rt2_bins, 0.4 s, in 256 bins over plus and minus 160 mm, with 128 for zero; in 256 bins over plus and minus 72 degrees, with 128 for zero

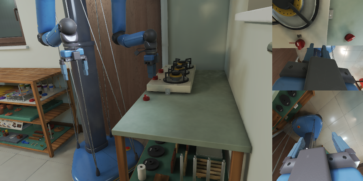R 215 -220 175, 0 0 -100, 0 -100 0, 94. L 330 193 98, 0 0 -100, 28 -96 0, 28. Base. Camera 1084 -612 384, -71 63 -32, 68 73 -7

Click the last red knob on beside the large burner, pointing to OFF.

0 128 128 128 128 128 128 0 149 90 120 128 128 104 180 128 128 128
